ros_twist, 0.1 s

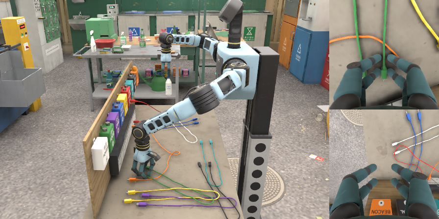R 400 -331 1116, 2 0 -100, -1 100 0, 30, tips 19 -23 131, 19 23 131, -19 24 131, -19 -23 131. L 483 374 865, 1 -2 -100, 58 81 0, 12, tips 19 14 131, 19 -14 131, -19 -14 131, -19 14 131. Base. Camera 346 1466 1657, 3 -91 -40, -100 -3 -1

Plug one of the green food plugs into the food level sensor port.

right_twist: {linear: {x: 0.000, y: 0.000, z: 0.000}, angular: {x: 0.00, y: 0.00, z: 0.00}}
right_gripper: {position: 0.030}
right_thumb: {thumb_x: 0.000, thumb_y: 0.000, thumb_z: 0.000}
right_index: {index_x: 0.000, index_y: 0.000, index_z: 0.000}
right_middle: {middle_x: 0.000, middle_y: 0.000, middle_z: 0.000}
right_ring: {ring_x: 0.000, ring_y: 0.000, ring_z: 0.000}
left_twist: {linear: {x: 0.000, y: 0.000, z: 0.000}, angular: {x: 0.00, y: 0.00, z: 0.00}}
left_gripper: {position: 0.003}
left_thumb: {thumb_x: 0.000, thumb_y: -0.014, thumb_z: 0.000}
left_index: {index_x: 0.000, index_y: 0.013, index_z: 0.000}
left_middle: {middle_x: 0.000, middle_y: 0.000, middle_z: 0.000}
left_ring: {ring_x: 0.000, ring_y: 0.000, ring_z: 0.000}
cmd_vel: {linear: {x: 0.000, y: 0.000}, angular: {z: 0.00}}
